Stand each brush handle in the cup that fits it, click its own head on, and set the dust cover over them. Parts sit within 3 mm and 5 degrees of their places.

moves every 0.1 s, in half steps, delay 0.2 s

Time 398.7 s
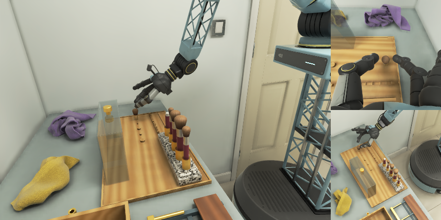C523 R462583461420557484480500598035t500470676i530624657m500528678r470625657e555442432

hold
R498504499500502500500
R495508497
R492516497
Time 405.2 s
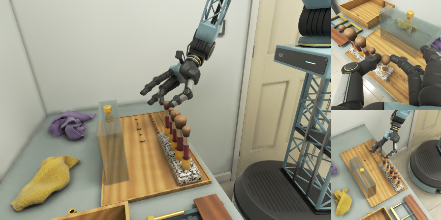C523 R496564411447556436422499563020t500477675i530594676m500520678r470595676e572421429

R501508498t500508498m500487496
R500504500t500499500m500499500
Rm500501500
R500504500
Rt500499500
Ri500502499m500501500r500502499
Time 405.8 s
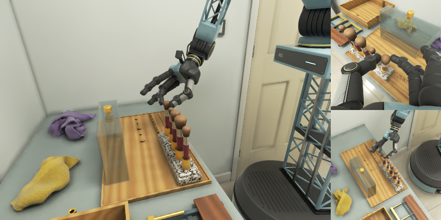C523 R496564411448556436422499563023t500475676i530594676m500522678r470595676e573420429

Rt500496500m500504500
Rt500496500
Ri500505498m500504500r500504498
R502498501t500499500i500514493m500502500r500516491
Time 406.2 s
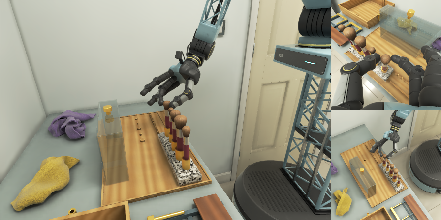C523 R496564410448557436422499563029t500472676i530596675m500525678r470596676e573420429

R505482506499500502500i500517491r500517490
R508464510498500503500i500519488r500516490
R495458507490506510500i500515490r500514490
R479468495482514519500i500511491r500511491
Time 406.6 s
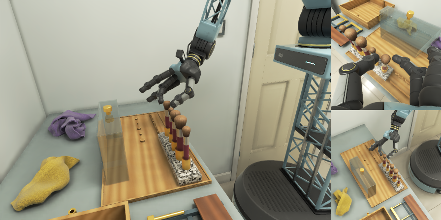C523 R497561411447555436422499563032t500471676i530613666m500527678r470613666e575418430

R459484481472522529500e465544480
R445492474466530535500i500504497r500505496e447570471
R432494465470538533500e450560487
R425488458478542528500r500503497e460540511
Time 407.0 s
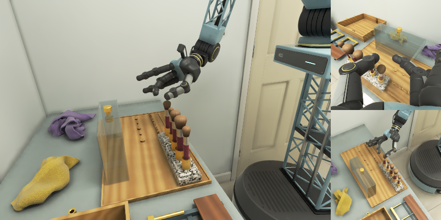C523 R489555409430533437433498574033t500471676i530623658m500527678r470622660e569424428

R423480454485546521500e474520523
R422478448492548512500e484508523
R424476445495548504500e489502519
R432474450498544496500e500496507
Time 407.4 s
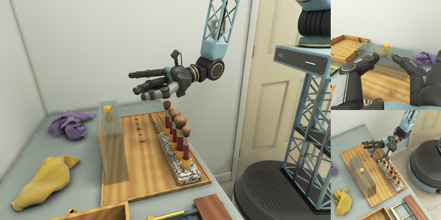C523 R470551398408515464463499593033t500471676i530625657m500527678r470624657e564429432

R440478456501542488500e515492481
R449478457501538484500
R466480464500534476500
R483484476500530468500
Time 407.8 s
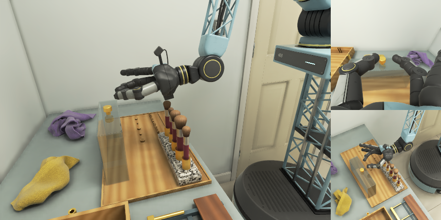C523 R459547391403521489489500599033t500471676i530625657m500527678r470625657e566428429

R491484484501524464500
R499488487499520463500
R501492491498516464500e522474503
R497508493498512472500e503492507
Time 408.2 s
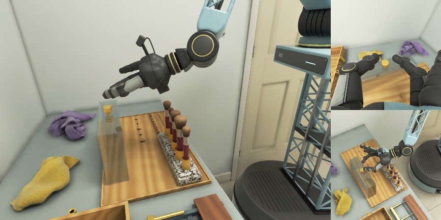C523 R457545388410543506507501600033t500471676i530625657m500527678r470625657e573422426

R488528499499508480500
R487532501501504488500
R494516501
hold
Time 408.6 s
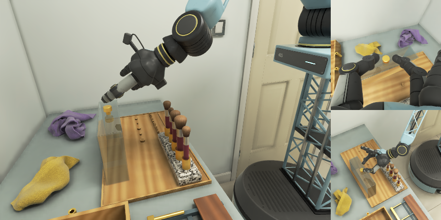C523 R455550387418557511514500599033t500471676i530625657m500527678r470625657e572423426

hold
R496506502498500499500t500499500
R492514504498502499500m500501500
R489520505
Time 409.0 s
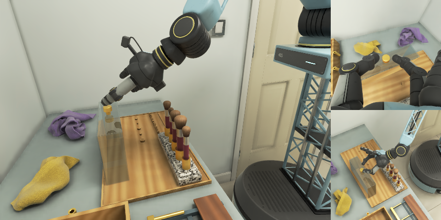C523 R455550387419557511514500599033t500471676i530625657m500527678r470625657e571423426

R491524503
R491524503
R492520504
R493518503
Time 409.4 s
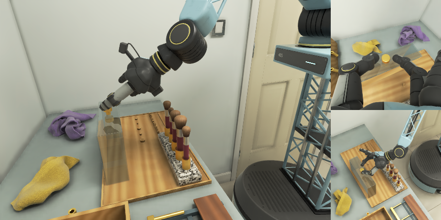C523 R453555388419557512515500599034t500470676i530625657m500528678r470625657e568427425

R494514501
R497508501
hold
hold
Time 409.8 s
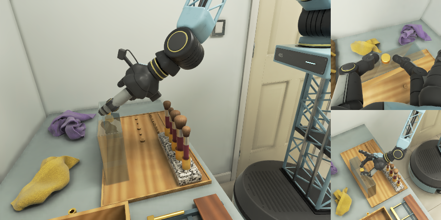C523 R452558388419557512515500599034t500470676i530625657m500528678r470625657e567429425

hold
R499502502t500501500m500498500
R499504502t500505500m500494500
hold
Rt500505500m500494500
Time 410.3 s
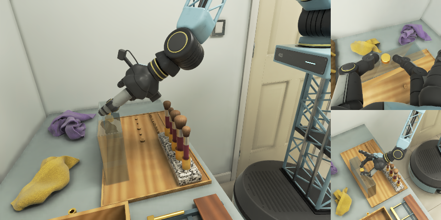C523 R452558388419557512514500599033t500471676i530625657m500527678r470625657e566429425

R502500501t500505500m500494500
Rt500499500m500494500
Rt500503499m500495498r500499501
Rt500509497i500496503m500487494r500494505
